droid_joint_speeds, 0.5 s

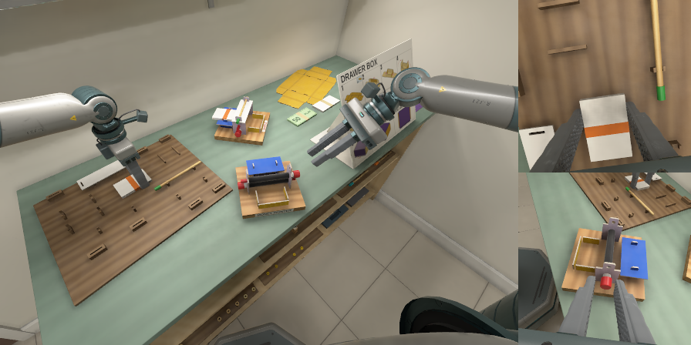R joints 82 73 -90 111 -57 56 119, 526 -275 130, 5 70 -71, 100 -7 0, 28. L joints 90 36 -104 88 -90 76 -8, 668 230 21, 0 0 -100, -86 -50 0, 61. Torso joints 659. Base. Camera 131 -20 581, 63 -16 -76, -24 -97 0

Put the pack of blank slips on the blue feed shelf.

[0.05, 0.00, -0.04, 0.00, 0.02, 0.00, 0.00, 0.78, 0.15, -0.14, 0.01, 0.06, 0.11, 0.09, 0.43, 0.55, -0.008, 0.000, 0.000, 0.000]
